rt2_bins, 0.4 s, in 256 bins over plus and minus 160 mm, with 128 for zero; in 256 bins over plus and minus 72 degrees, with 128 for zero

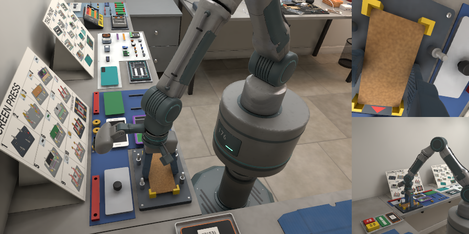R 547 86 24, 13 -4 -99, 95 -28 13, 70. Base. Camera 754 540 657, -41 -65 -64, -87 49 6

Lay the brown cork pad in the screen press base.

0 128 128 128 128 128 128 41 128 128 128
